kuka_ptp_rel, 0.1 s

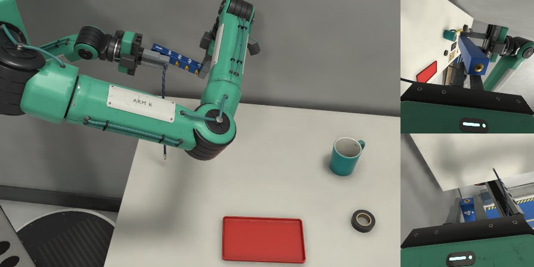R joints 59 35 -61 87 88 -102 93, 576 -178 268, -34 23 -91, -70 -71 8, 25. L joints 7 6 -48 120 0 -44 104, 483 -127 313, 68 -69 -23, 21 -11 97, 12. Torso joints 888. Camera -45 -996 1214, 38 52 -77, 79 -61 -1

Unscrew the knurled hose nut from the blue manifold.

R: GRIP(0.0)
L: PTP_REL {A1 -2.89, A2 -1.14, A3 1.57, A4 -3.67, A5 -2.58, A6 13.05, A7 -0.21}
L: GRIP(0.0)
